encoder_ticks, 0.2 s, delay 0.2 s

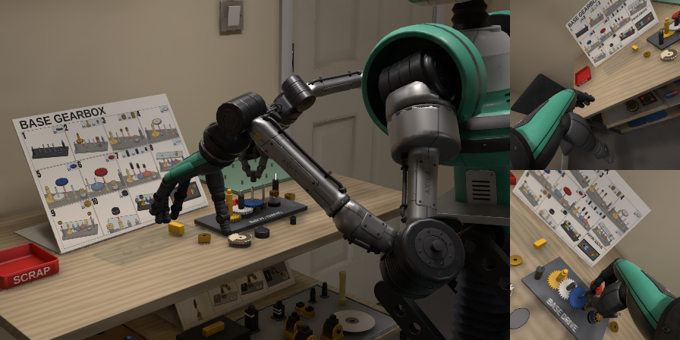R joints 85 26 -90 102 40 -76 77, 535 9 114, 2 0 -100, 100 8 2, 3, tips 15 33 124, 16 56 125, 7 45 63, -10 42 56, -22 41 51. L joints -21 33 58 134 63 -91 -8, 315 456 174, 0 0 -100, -100 0 0, 96, tips 15 12 123, 21 -106 124, 4 -106 125, -13 -107 122, -28 -104 102. Torso joints 232. Base. Camera -414 1284 580, 57 -77 -28, -80 -59 0
3016,2349,1029,3205,2509,1183,2922,3,15,33,124,16,56,125,7,45,63,-10,42,56,-22,41,51,1804,2423,2711,3575,2769,1010,1961,96,15,12,123,21,-106,124,4,-106,125,-13,-107,122,-28,-104,102,232,0,0,2048

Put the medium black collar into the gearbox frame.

3010,2349,1025,3202,2499,1188,2924,0,16,46,120,18,45,121,7,45,63,-10,43,55,-21,41,51,1804,2423,2711,3574,2769,1010,1961,96,15,12,123,21,-106,124,4,-106,125,-13,-107,122,-28,-104,102,232,0,0,2048
